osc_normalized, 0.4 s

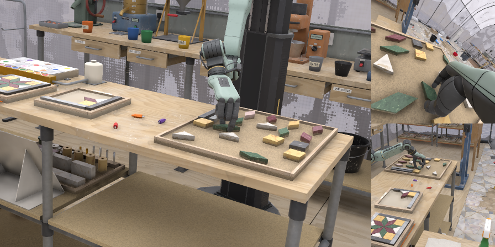R 559 344 36, 1 2 -100, 48 88 2, 25, tips 19 25 148, 19 87 151, 8 52 89, -13 48 80. Base. Camera 1836 1290 535, -71 -63 -31, -68 73 8

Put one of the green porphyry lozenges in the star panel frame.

[-0.003, 0.001, -0.012, 0.000, 0.000, 0.000, 0.58, 0.000, 0.006, -0.004, 0.004, -0.014, -0.003, 0.000, 0.000, 0.000, 0.000, 0.000, 0.000, 0.000, 0.000, 0.000]
